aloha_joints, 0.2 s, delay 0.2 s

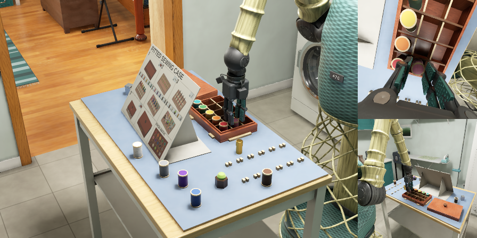R joints 152 -7 5 132 10 -20 96, 546 -163 83, 0 -1 -100, -99 15 0, 35. Torso joints 606. Base. Camera 1631 1027 1032, -49 -70 -51, -81 59 -3
[2.654, -0.119, 0.079, 2.296, 0.177, -0.356, 1.676, 0.31, 0.606, 0.000, 0.000, 0.000]

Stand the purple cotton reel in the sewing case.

[2.661, -0.159, 0.125, 2.174, 0.166, -0.475, 1.717, 0.31, 0.605, 0.000, 0.000, 0.000]
